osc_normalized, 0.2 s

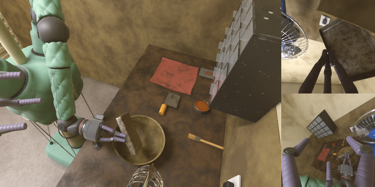R 438 -253 478, 83 55 -7, 54 -84 -12, 102. L 579 -138 173, 99 11 6, -3 68 -73, 7. Camera 727 -358 767, -22 58 -78, 92 38 2

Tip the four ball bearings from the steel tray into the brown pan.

[0.000, 0.000, 0.000, 0.000, 0.000, 0.000, -1.00, -0.026, -0.018, -0.020, 0.050, -0.052, 0.004, 1.00]
